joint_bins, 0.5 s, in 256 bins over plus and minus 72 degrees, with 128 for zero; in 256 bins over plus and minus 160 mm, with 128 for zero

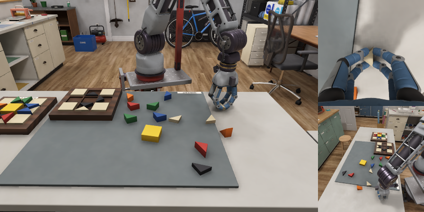R joints -23 27 115 0 38 -68, 756 193 21, 0 0 -100, -1 100 0, 6, tips 19 -11 146, 18 11 146, -18 11 146, -18 -11 146. Torso joints 344. Camera 1404 -242 443, -83 22 -50, 26 97 0

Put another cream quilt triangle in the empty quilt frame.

147 109 141 128 135 115 0 128 128 128 128 128 128 128 128 128 128 128 128 128
